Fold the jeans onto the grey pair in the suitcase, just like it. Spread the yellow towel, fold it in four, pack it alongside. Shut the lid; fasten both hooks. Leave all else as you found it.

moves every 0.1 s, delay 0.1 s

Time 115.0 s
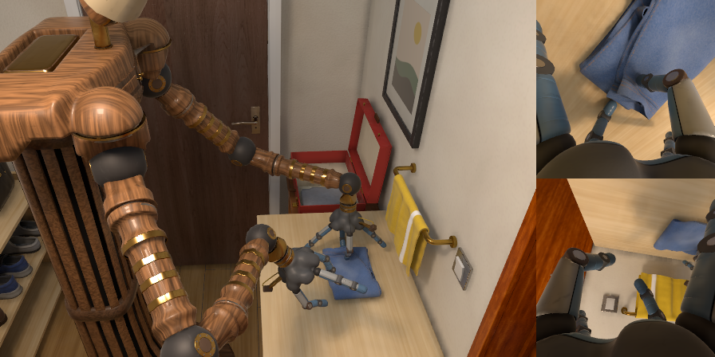C536 R539764478567574503539461584057t500462679i646500657m500538679r354500658e458695378 L568814569501599484504484401058t500539679i646500658m500461679r354500658e470732616

L498501501
L499501501
hold
L499500500t500501500
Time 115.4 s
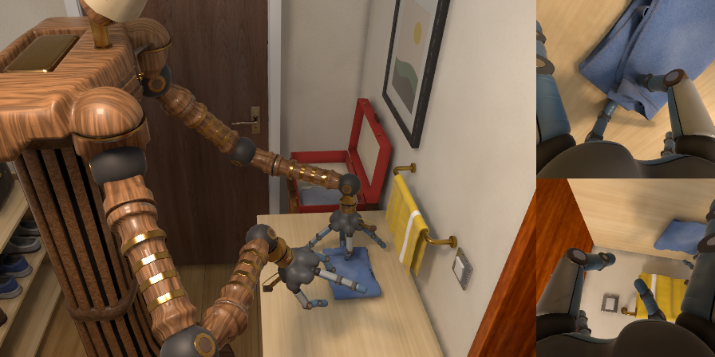C536 R539764478567574503539461584057t500462679i646500657m500538679r354500658e458695378 L568815569501599484504484401057t500538679i646500658m500461679r354500658e470732616

L498501500
hold
L499501501
L499501501
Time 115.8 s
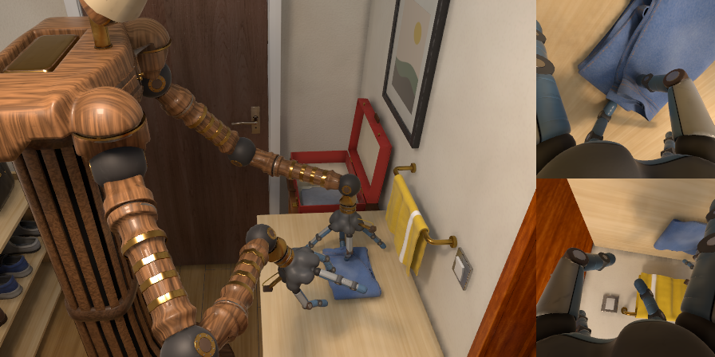C536 R539764478567574503539461584057t500462679i646500657m500538679r354500658e458695378 L568815568501599484504484401057t500538678i646500658m500461679r354500658e470732615

L499502500
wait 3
Lt500502501
L499501501
L499502500
